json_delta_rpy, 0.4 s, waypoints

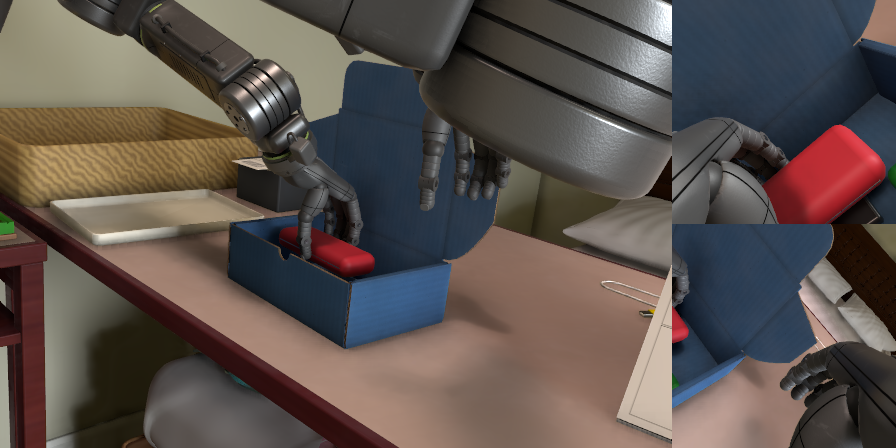R 484 -179 985, 0 0 -100, 95 30 0, 66, tips 13 0 104, 17 78 105, 3 79 105, -11 79 102, -23 80 90. L 520 34 860, 0 -5 -100, -100 1 0, 47, tips 13 -9 104, 18 -68 105, 4 -69 105, -11 -68 102, -23 -68 91. Base. Camera -1 -614 1124, 61 74 -27, 79 -61 10

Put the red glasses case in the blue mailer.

{"right": {"position": {"x": 0.1, "y": -0.2, "z": -0.2}, "grip": 0.83, "thumb": {"thumb_x": -0.1, "thumb_y": 0.1, "thumb_z": 0.0}, "index": {"index_x": 0.0, "index_y": 0.2, "index_z": 0.0}, "middle": {"middle_x": 0.1, "middle_y": 0.3, "middle_z": 0.0}, "ring": {"ring_x": 0.0, "ring_y": 0.2, "ring_z": 0.0}, "little": {"little_x": 0.1, "little_y": 0.1, "little_z": 0.2}}, "left": {"position": {"x": -0.1, "y": 1.1, "z": -28.6}, "rotation": {"roll": -0.1, "pitch": 0.0, "yaw": 0.2}, "grip": 0.40, "thumb": {"thumb_x": -1.1, "thumb_y": -19.2, "thumb_z": -2.9}, "index": {"index_x": -0.2, "index_y": 10.0, "index_z": -0.9}, "middle": {"middle_x": -0.5, "middle_y": 4.9, "middle_z": -1.4}, "ring": {"ring_x": 0.2, "ring_y": 2.7, "ring_z": -0.2}, "little": {"little_x": -0.6, "little_y": 1.0, "little_z": 0.4}}, "base": {"forward": 0.1, "left": 0.0, "turn_left": 0.0}}
